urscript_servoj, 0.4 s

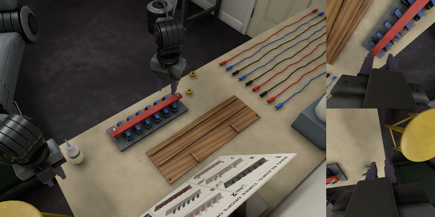R joints 2 0 21 88 -59 -91 29, 405 -312 103, 0 0 -100, 14 -99 0, 22. L joints -13 11 -40 108 31 -91 -41, 280 89 115, 0 -1 -100, -78 -63 0, 36. Torso joints 757. Base. Camera 747 -177 710, -53 28 -80, 47 88 0
servoj([0.0327, 0.0009, 0.3722, 1.5409, -1.0225, -1.5820, 0.5066]) # right
rq_move(196) # right
servoj([-0.2183, 0.1955, -0.7006, 1.8862, 0.5443, -1.5920, -0.7128]) # left
rq_move(158) # left
set_torso([0.757])
set_base([0.000, 0.000, 0.0000])

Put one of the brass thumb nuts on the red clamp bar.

servoj([0.0331, 0.0018, 0.3710, 1.5410, -1.0220, -1.5820, 0.5072]) # right
servoj([-0.3936, 0.1180, -0.4286, 1.9002, 0.6595, -1.4706, -0.6494]) # left
set_base([0.000, 0.000, -0.0003])
